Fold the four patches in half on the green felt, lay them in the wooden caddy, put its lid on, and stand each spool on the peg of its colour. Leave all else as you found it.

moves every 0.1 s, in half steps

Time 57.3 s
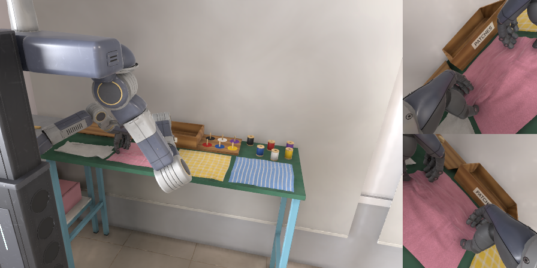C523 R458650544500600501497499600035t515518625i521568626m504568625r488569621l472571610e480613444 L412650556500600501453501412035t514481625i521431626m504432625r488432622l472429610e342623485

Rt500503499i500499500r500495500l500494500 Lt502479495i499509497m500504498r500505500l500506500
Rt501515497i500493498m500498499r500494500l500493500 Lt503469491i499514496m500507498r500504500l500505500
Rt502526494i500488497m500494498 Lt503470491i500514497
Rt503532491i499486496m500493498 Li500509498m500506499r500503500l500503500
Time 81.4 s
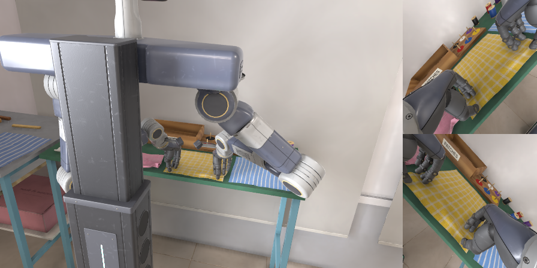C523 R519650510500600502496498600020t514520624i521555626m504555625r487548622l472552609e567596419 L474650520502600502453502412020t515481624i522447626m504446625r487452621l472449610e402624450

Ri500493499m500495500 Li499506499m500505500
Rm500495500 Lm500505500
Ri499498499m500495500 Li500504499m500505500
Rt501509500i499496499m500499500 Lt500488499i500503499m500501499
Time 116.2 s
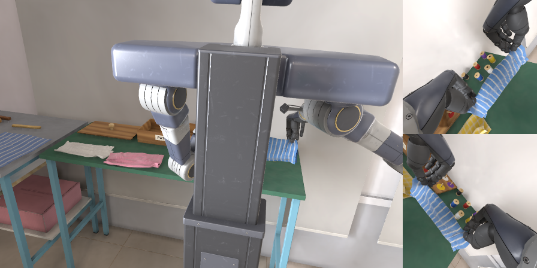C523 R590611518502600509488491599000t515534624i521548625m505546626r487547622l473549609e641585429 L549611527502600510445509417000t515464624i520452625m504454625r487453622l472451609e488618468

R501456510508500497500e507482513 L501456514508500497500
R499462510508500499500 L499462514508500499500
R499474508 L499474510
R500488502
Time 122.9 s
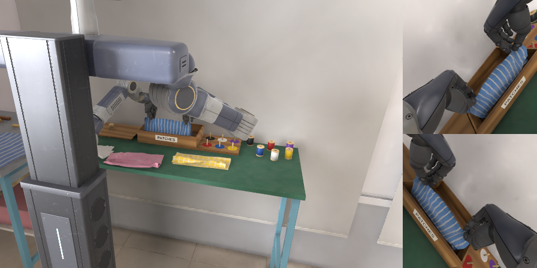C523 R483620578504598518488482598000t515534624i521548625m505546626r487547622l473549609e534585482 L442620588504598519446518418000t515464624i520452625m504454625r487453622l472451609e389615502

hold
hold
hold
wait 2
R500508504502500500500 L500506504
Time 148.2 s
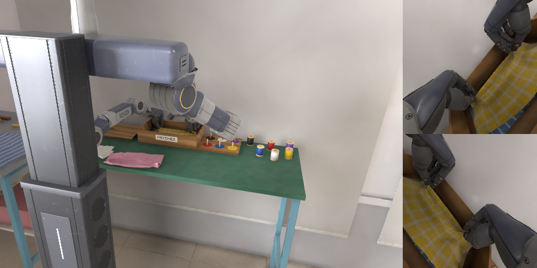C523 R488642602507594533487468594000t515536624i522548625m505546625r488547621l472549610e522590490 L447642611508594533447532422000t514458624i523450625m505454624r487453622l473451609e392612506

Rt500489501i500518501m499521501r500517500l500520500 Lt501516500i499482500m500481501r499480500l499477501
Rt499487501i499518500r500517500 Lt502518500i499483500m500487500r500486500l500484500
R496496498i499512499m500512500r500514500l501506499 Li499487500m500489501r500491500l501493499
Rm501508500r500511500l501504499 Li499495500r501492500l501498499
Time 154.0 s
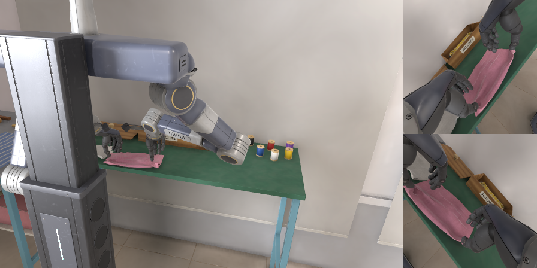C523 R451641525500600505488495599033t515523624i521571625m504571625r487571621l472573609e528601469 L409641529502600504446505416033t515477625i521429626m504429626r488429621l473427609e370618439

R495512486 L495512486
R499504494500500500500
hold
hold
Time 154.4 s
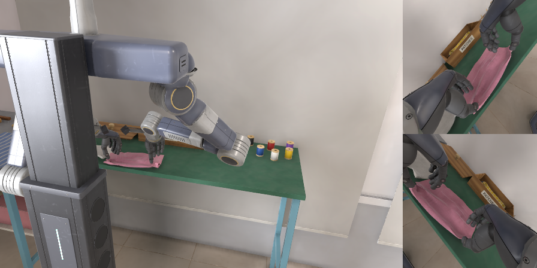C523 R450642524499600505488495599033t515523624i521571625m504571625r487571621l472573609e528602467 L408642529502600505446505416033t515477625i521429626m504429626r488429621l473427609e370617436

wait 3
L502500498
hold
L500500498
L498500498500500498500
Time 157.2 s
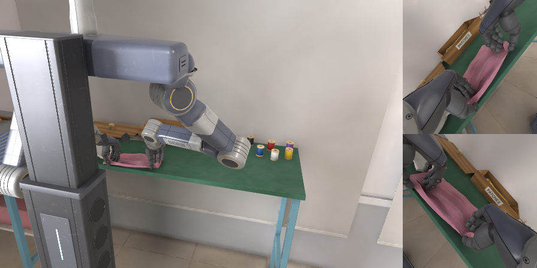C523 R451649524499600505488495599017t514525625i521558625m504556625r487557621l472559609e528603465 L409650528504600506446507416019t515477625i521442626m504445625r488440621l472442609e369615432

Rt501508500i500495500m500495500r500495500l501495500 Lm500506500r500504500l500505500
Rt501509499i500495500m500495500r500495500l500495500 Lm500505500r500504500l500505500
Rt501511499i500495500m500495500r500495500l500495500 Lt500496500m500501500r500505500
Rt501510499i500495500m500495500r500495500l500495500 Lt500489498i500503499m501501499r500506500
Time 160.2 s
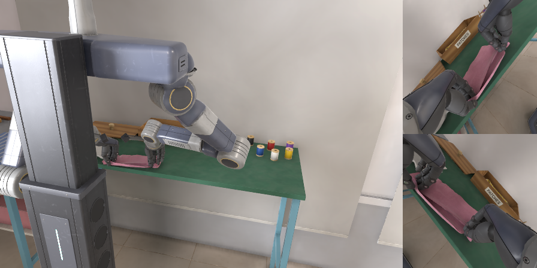C523 R450649524499600506488494599000t514541625i522547625m504548626r487547622l472549609e528603465 L408650527503600504446505416001t516471625i521453623m504457623r488453621l473451609e369615432

L503500508500500500500t501477493i500504498
hold
hold
L503498506
R502502504 L503498506500502500500
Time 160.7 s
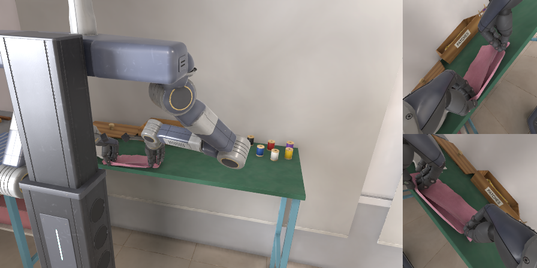C523 R450649524499600505487495599000t514541625i522547625m504548626r487547622l472549609e528603465 L408650527503600503446504416000t516470625i521454623m504457624r488453621l473451609e369615432

R502500504 L503496506t501477492
R504500502m501493496 L503496506500500500500
L503494506
R502500500498500500500 L503494506500500502500
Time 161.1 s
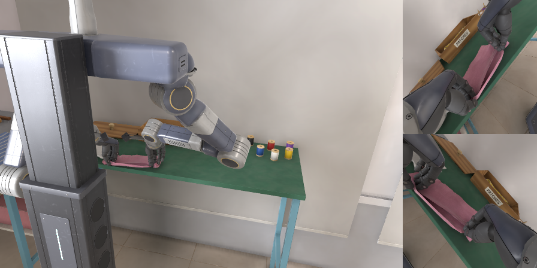C523 R451649524499600505488495599000t514542625i522548625m503549626r487547622l472549609e528603465 L408650527502600502446503416000t516470625i521454623m504457624r488453621l473451609e369616433

R500498500 L503494506i499504499
Lt500483495i499504499m500503499
Lt499489497i499503499m500502499
R500498498498500498500 Lt500488497
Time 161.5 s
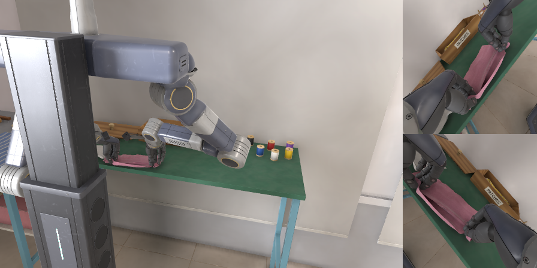C523 R451649524499600504488496599000t514542625i522548625m503549626r487547622l472549609e528603466 L408649528501600502446502416000t517465624i521450625m504454625r488453621l473451609e369616434

Rt503520492 L500500498498500500500t499490497
Lt499492498i500503499m501502499
hold
R498500498
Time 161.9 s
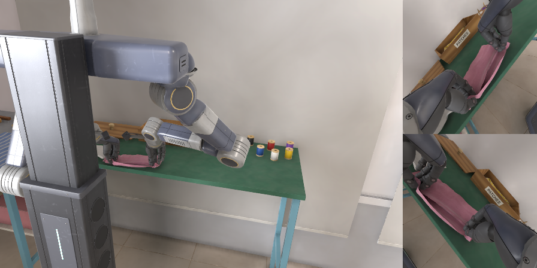C523 R451649524500600503488497599000t514544624i522549625m503549626r487547622l472549609e527603466 L408649528501600501446501416000t517465624i521449625m505453625r488453621l473451609e369617435

hold
R500496498t503513494i498494497m501497497r500503500l499503500
R500490498502500502500t502498498i499505500m500509499r500507500l498511501
R500490498t501483500i499517500m500518499r499518501l499518501e504494504
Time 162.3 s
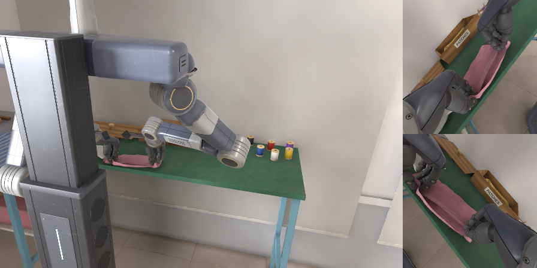C523 R451648524499600504488496599000t514542623i521552625m504554625r487552622l471556610e528603466 L408649527501600501446501416000t517465624i521449625m505453625r488453621l473451609e369617435

R500492496504500500500t501480501i500516501m501515500r500520501l501518500
R497494494504500500500i500514500m501512500r501513500
R497498494506500501500t500493500m500506500r501506499l501506499
R495500494506500501500
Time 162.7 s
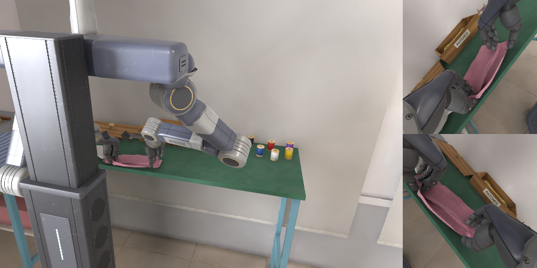C523 R450647524499600508488492599029t515524624i521568625m504569625r488569622l472571609e528602466 L408649527501600501446501416000t517465624i521449625m505453625r488453621l473451609e369617435

R495500494506500499500
R498500496506500499500
R500500496
R498504496502500502500
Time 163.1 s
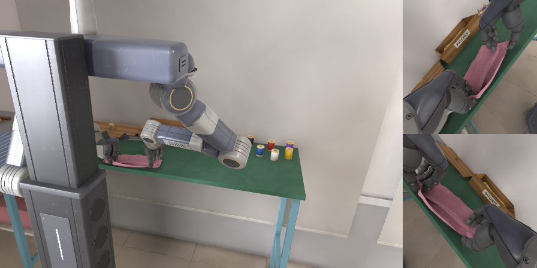C523 R450647523499599511488489599030t515524624i521569625m504570625r487570621l472572609e528603465 L408649527501600501446501416000t517465624i521449625m505453625r488453621l473451609e369617435

R498508496
R500512498502500500500
R500516498
R500512498
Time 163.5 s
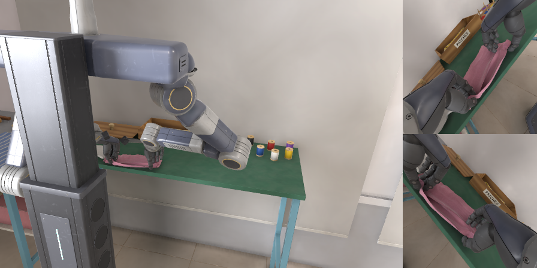C523 R450649523498599512488488599030t515524624i521569625m504570625r487570621l472572609e528603464 L408649527501600501446501416000t517465624i521449625m505453625r488453621l473451609e369617435

hold
Rt501499501
hold
Ri500499500m500498500r500499500l500498500
Rt501503500i500496500m500495500r500495500l500495500
Rl500495500
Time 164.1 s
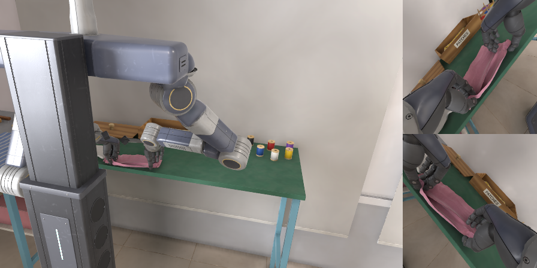C523 R450649523498599511488489599027t514525624i521568625m504568625r487568621l472570609e528603464 L408649527501600501446502416000t517465624i521449625m505453625r488453621l473451609e369617435

R500506500t501504500i500496500m500495500r500495500l501495500
Ri500495500m500495500r500495500l501495500
Rm500495500r500495500l500495500
Rt500504500i500495500m500495500r500495500l500495500
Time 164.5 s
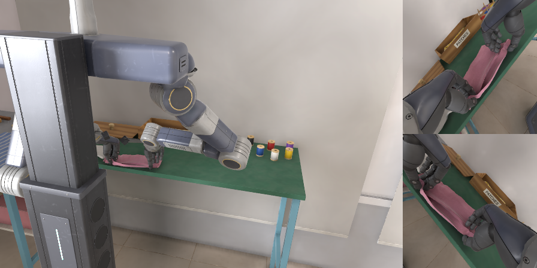C523 R450649523498599511488489599019t515527624i521562625m504561625r487561621l473563609e528603464 L408649527501600501446502416000t517465624i521449625m505453625r488453621l473451609e369617435

Rt500504500i500495500m500495500r500495500l500495500
Rt500504500i500495500m500495500r500495500l500495500
Rt500505500i500495500m500495500r500495500l500495500
Ri500495500m500495500r500495500l500495500
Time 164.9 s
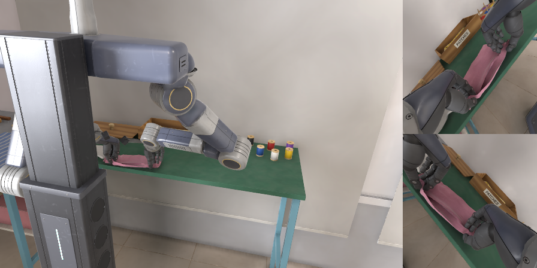C523 R450649523498599511488488599011t515531624i521557625m504556625r487556622l472558609e528603464 L408649527501600501446502416000t517465624i521449625m505453625r488453621l473451609e369617435

Rt500505500i500495500m500495500r500495500l500495500
R502504502498500500500t500505500i500494500m500494500r500495500l500495500
Rt500505500i500494499m500495500r500495500l500495500
Rt500506500
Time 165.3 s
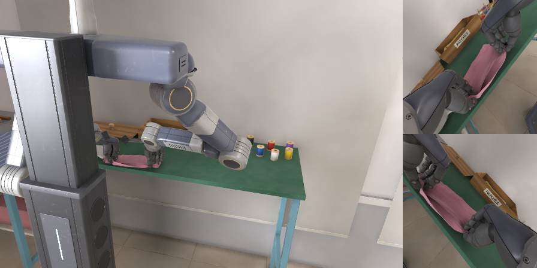C523 R450649523498599510488490599000t515534625i522551626m504549626r487549622l472551609e528603464 L408649527501600501446502416000t517465624i521449625m505453625r488453621l473451609e369617435

R500504500t500507500i499496499
R500504500500500498500t500505499i499497499m501497499
Rt501513496i499493498m501495498
Rt502520493i499489496m501493497
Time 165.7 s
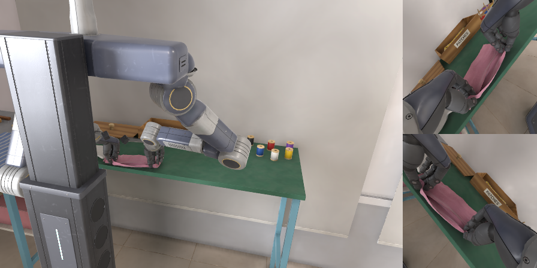C523 R450649523498599510488490599000t515535625i522549625m504548626r487547622l472549609e528603464 L408649527501600501446502416000t517465624i521449625m505453625r488453621l473451609e369617435

Rt503524491i498487495m500493496
hold
Rm501493496
hold
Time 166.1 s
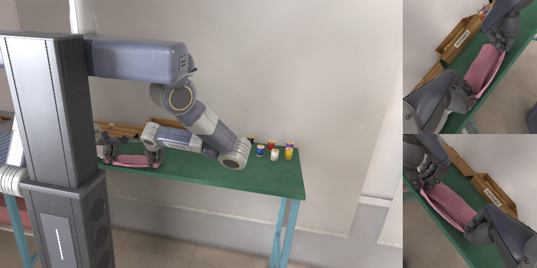C523 R450649523498599510488490599000t514536625i520549625m504548626r487547622l472549609e528603464 L408649527501600501446502416000t517465624i521449625m505453625r488453621l473451609e369617435

R502500500 L500498498
R502498500498502498500 L498496500
R502492500 L498492500
R500484500498500500500 L498488500
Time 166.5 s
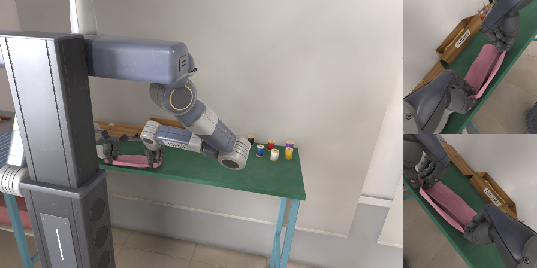C523 R450649523499600509489491599000t514536625i520549625m504548626r487547622l472549609e528603464 L408648528501600501445501416000t517465624i521449625m505453625r488453621l473451609e370617435

R500478500496498500500 L500482502
R502476500496500498500 L500478504502500500500
R502472504496500498500 L503474508
R505468506 L505470510
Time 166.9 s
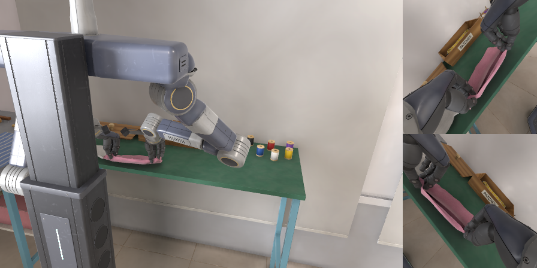C523 R451643524500600506488494599000t514536625i520549625m504548626r487547622l472549609e528603466 L409643529501600502446502416000t517465624i521449625m505453625r488453621l473451609e370618438

R505466508498500498500 L507466513502500500500
R505466510498500498500e500490522 L508464515
R505468512498500498500e500488522 L508468515
R505472510498500498500 L505472514502500502500
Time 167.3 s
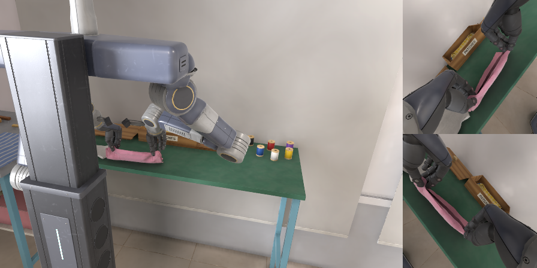C523 R452636526501600504488496599000t514536625i520549625m504548626r487547622l472549609e528601470 L410636532501600503446503416000t517465624i521449625m505453625r488453621l473451609e372621445

R502482504 L503482508
R502492500 L502492500
hold
hold
hold
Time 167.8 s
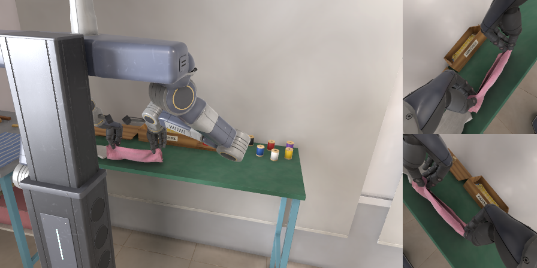C523 R452634527501600503488497599000t514536625i520549625m504548626r487547622l472549609e528600471 L411634533501600504446503416000t517465624i521449625m505453625r488453621l473451609e372622448

R500498500 L498498500
R502486502 L502486504
R505474506502500500500 L505474508
R507466509 L509466511502500500500
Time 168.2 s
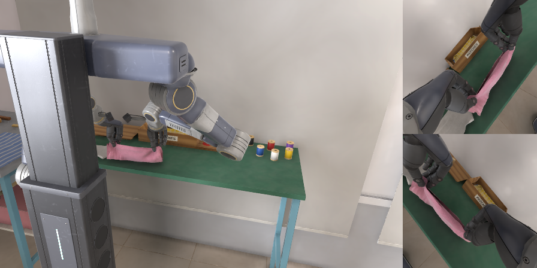C523 R453631527501600504488496599000t514536625i520549625m504548626r487547622l472549609e528599472 L411631535501600504446503416000t517465624i521449625m505453625r488453621l473451609e373623451

R511462513502500500500 L512462515
R516460514504500500500 L516460520504500498500
R520460520 L521460524
R527460525504500498500e515474512 L527462527504500500500
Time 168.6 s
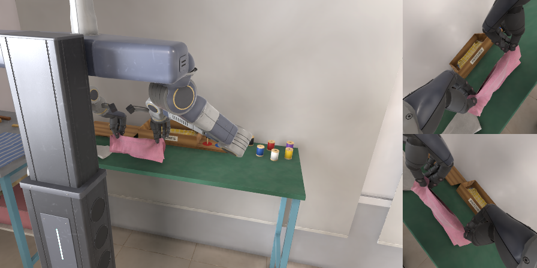C523 R456623531501600506488494599000t514536625i520549625m504548626r487547622l472549609e529597474 L415623539502600506446506416000t517465624i521449625m505453625r488453621l473451609e376624463

R531464529506500497500e519474506 L532462535506500499500
R538466536506500499500e522476498 L539464542506500499500
R545466544506500499500 L545466548506500497500
R547472549508500497500 L550472551506500497500
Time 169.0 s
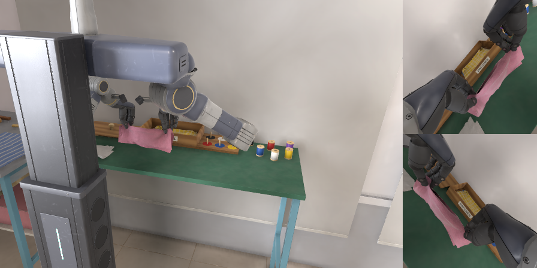C523 R465615540502599510488490599000t514536625i520549625m504548626r487547622l472549609e534591475 L424615549502599510446510417000t517465624i521449625m505453626r488453621l473451609e381624479

R547480549508500497500 L546480554508500499500
R539488550506500499500 L540490552
R531496549504500500500e508486503 L531496551506500497500t499490497i499505498
R527500547504500500500e505486508 L525498550t499488496i499506498m500504498
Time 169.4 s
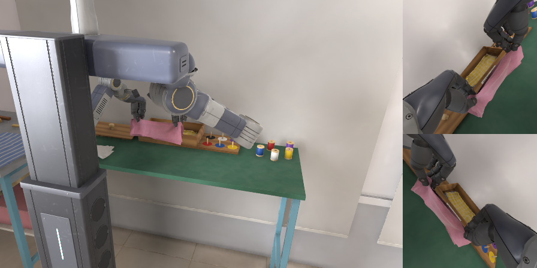C523 R473612550503599514488487598000t514536625i520549625m504548626r487547622l472549609e537588474 L432613560503599513446513417000t517465624i521449625m505453626r488453621l473451609e386621489

R523500546504500500500e501490508 L523500546504500498500t500487495i499507497
R520500542e499492510 L520502542t499489496i499506498
R518502538504500500500e495492513 L516502539504500500500t500487495i499507497
R514502535 L511502533t499492498i500504499m500503499
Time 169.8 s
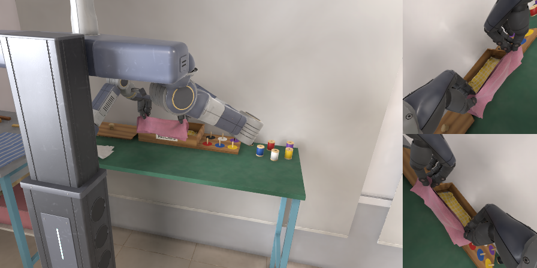C523 R478613560503599515488485598000t514536625i520549625m504548626r487547622l472549609e537586476 L437613570504599515446515417000t517464624i521449625m504453625r488453621l473451609e389618495

R509502529 L509502527
R504500516 L504502516
Li499505498
L498498496502500500500
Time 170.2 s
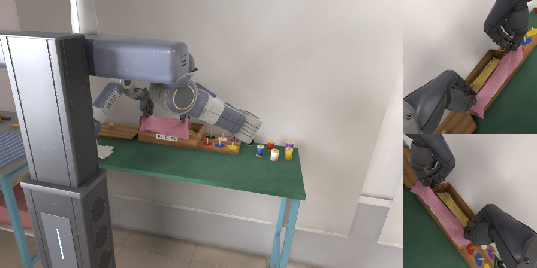C523 R480613566503599516487484598000t514536625i520549625m504548626r487547622l472549609e536585477 L439614575504599516446516417000t517464624i521449626m504453626r488453621l473451609e389617497

hold
hold
hold
hold
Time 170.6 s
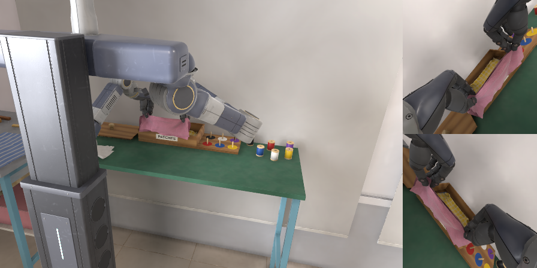C523 R480613566503599517488484598000t514536625i520549625m504548626r487547622l472549609e536585477 L439613575504598517446516418000t516464624i521449626m504453626r488453621l473451609e389617497

hold
hold
hold
hold
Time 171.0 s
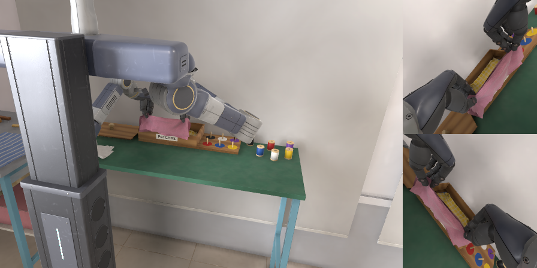C523 R480613566503599517488484598000t514536625i520549625m504548626r487547622l472549609e536585477 L439614575504598517446516418000t516464624i521449626m504453626r488453621l473451609e389617497

hold
R501504508502500498500 L501502510
R504508520 L504506522
R505512528 L505510528502500498500
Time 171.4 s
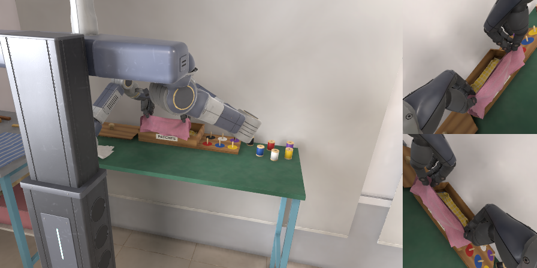C523 R481615569504598517487483598000t514536625i520549625m504548626r487547622l472549609e536585478 L440615578504598517446516418000t516464624i521449626m504453626r488453621l473451609e390617498

R505512532502500500500 L505512532
R507512533 L507514533504500500500
R508514535504500500500 L508516535
R508518539e490496517 L508518539504500500500
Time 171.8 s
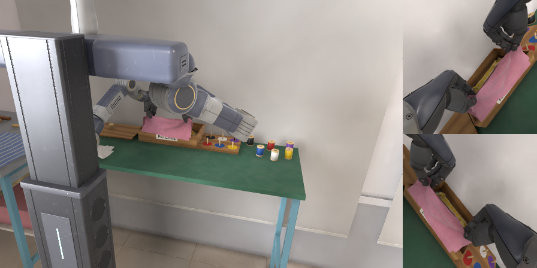C523 R483618576504598518487482598000t514536625i520549625m504548626r487547622l472549609e534586481 L442618585504598519446518418000t516464624i521449626m504453626r488453621l473451609e390615501

R508520541504500500500e488496519 L508520541504500498500
R508522541506500499500e486500518 L508522541504500498500t499491497i500506498
R511524543 L509524543506500499500
R511526543506500497500 L509526543506500499500t500489496i500507497m500503497
